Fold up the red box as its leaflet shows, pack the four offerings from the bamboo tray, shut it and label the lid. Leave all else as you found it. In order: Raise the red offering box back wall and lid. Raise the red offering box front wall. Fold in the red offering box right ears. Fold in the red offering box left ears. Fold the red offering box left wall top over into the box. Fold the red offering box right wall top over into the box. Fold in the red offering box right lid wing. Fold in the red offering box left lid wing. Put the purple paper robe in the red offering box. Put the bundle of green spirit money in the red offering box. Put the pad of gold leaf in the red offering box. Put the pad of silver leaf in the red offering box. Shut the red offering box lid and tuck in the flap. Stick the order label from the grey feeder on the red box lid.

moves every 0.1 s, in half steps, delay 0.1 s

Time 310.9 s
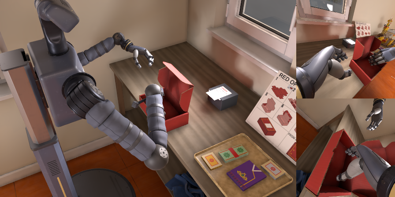C539 R504740527538592510475500597089t515495624i521599625m504599625r488600622l472598606e496712424 L484718594521567428402515485043t515481624i521424626m504422625r488423622l472421609e380717600

hold
Li500499500
L500500500500500500500t500501500
hold
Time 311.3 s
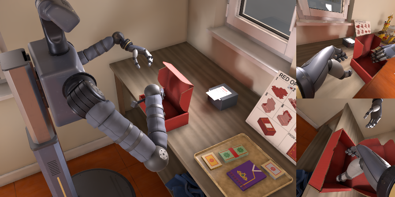C539 R504739527537592509476500597090t515494624i521599625m504599625r488600622l472598606e496712422 L484719594521568429402515486044t515483625i521424626m504424625r488423622l472421609e379716600

hold
R499490492503504501500 L495498498506500500500
R499482486503508503500 L489494494511502500500
R496478480505510502500 L484492491513502499500
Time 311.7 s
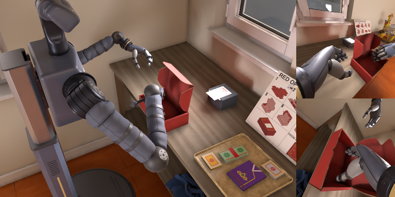C539 R504738525537592509478499598090t515494624i521599625m504599625r488600622l472598606e496712421 L483718593520570432402516487044t515483625i521424626m504424625r488423622l472421609e379715601

R498478473506514504500 L484494491517502500500
R497472445506532510500 L482496488535500501500
R500468418507548517500 L480498482553496504500
R510468406508556520500 L482500477561494506500
